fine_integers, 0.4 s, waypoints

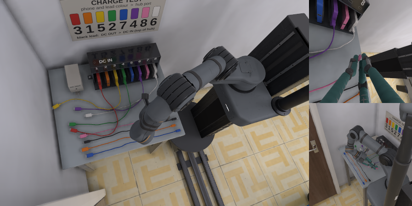R 378 -50 86, -59 -57 -58, -41 -41 82, 15. Base. Camera 678 267 960, -27 -32 -91, -94 30 17
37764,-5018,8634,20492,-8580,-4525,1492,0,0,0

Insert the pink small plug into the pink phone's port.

39699,-10625,8582,21597,-3823,-2111,0,0,-11,-7
